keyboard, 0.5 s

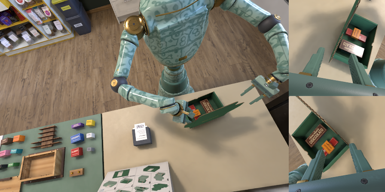R 101 795 213, 54 84 -4, -25 12 -96, 50. L 416 809 301, -60 73 -33, -52 -4 85, 50. Base. Camera 1061, -17 90 40, 98 19 0

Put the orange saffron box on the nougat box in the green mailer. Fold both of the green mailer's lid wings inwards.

R> a17 f12 s27 k4 q19 l8 L> a3 f7 s5 k2 e11 j1
